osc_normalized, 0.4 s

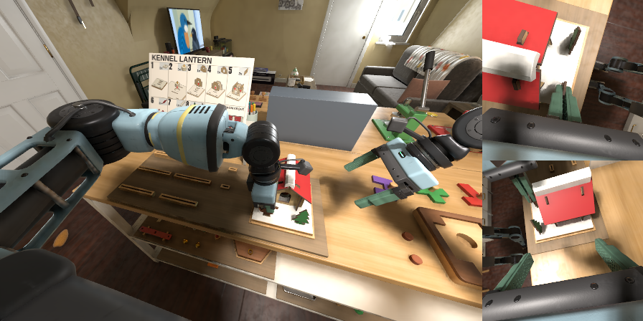R 537 -188 956, 0 57 -82, 100 -1 -1, 110. L 466 7 879, 1 -20 -98, -100 0 -1, 4. Base. Head 15 42. Camera 211 22 1267, 72 19 -67, 26 -97 0

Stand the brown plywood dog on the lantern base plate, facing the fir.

[0.000, 0.000, 0.000, 0.000, 0.000, 0.000, -1.00, 0.001, -0.004, -0.061, -0.009, 0.005, 0.000, 0.99, 0.000, 0.000, 0.000, 0.000, 0.000]
